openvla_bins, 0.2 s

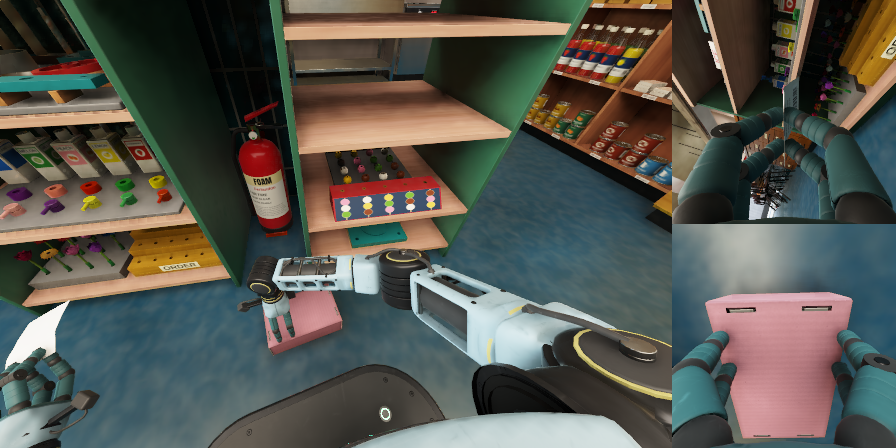R -161 273 668, 0 71 71, -33 -67 67, 104, tips 19 -61 131, 19 59 132, -19 59 132, -19 -60 131. L -514 235 377, -57 -69 44, 7 50 86, 0, tips 19 5 131, 19 -6 130, -19 -5 130, -19 7 130. Base. Head -20 45. Camera 751, 0 -71 -71

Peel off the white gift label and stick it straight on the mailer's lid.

126 128 125 130 126 128 255 128 111 117 128 146 116 128 146 116 128 111 116 128 128 128 128 128 128 0 128 128 128 128 128 128 128 128 128 128 128 128 128 128 128 128 128
